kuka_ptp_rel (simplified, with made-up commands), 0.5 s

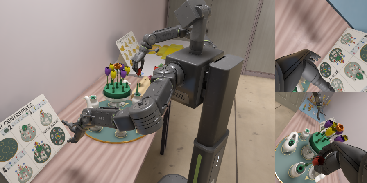R joints 107 44 -107 113 112 -47 -23, 449 -60 255, 0 -3 -100, 13 99 -3, 21, tips 12 21 105, 20 54 106, 5 55 106, -8 35 49, -18 34 45. L joints 83 119 -109 121 60 -29 -153, 359 543 165, 96 17 -22, 21 3 98, 81, tips 13 12 103, 17 -91 104, 4 -92 105, -11 -92 102, -23 -90 84. Torso joints 754. Base. Camera -456 1015 864, 57 -67 -48, -75 -66 3

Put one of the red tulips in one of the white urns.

R: PTP_REL {A1 -1.42, A2 -0.15, A3 -0.70, A4 0.20, A5 -1.68, A6 1.35, A7 0.24}
R: GRIP(5.7)
R: SET_thumb({thumb_x 0.8, thumb_y 2.8, thumb_z 0.0})
R: SET_index({index_x 0.4, index_y -1.9, index_z 0.0})
R: SET_middle({middle_x 0.2, middle_y -3.3, middle_z 0.0})
